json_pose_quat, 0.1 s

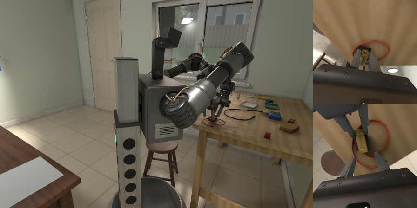R 432 55 42, 25 8 -96, 29 -96 0, 56. L 505 78 39, -37 -12 -92, 30 -95 0, 25. Base. Camera -201 -798 459, 28 90 -32, 96 -29 3
{"right": {"position": [0.432, 0.055, 0.042], "rotation": [0.020, -0.980, -0.148, -0.131], "gripper": 0.056}, "left": {"position": [0.505, 0.078, 0.039], "rotation": [0.031, 0.969, 0.147, -0.198], "gripper": 0.025}, "base": [0.000, 0.000, 0.000]}

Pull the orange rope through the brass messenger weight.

{"right": {"position": [0.413, 0.050, 0.049]}, "left": {"gripper": 0.000}}
